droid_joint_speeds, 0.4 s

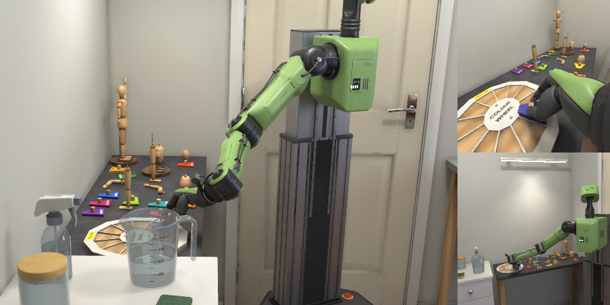R joints 13 51 51 -104 165, 247 -719 49, -11 -64 -76, -99 6 10, 2, tips 16 35 124, 16 58 126, 7 45 63, -10 43 56. Torso joints 715. Base. Camera 1669 -1171 651, -88 40 -26, 41 91 2

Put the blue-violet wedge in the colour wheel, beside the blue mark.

[0.08, -0.02, -0.13, 0.05, -0.03, 1.00, -0.003, 0.000, 0.002, 0.003, -0.002, -0.001, 0.000, 0.000, 0.000, 0.000, 0.000, 0.000, 0.000, 0.000, 0.000, 0.000]
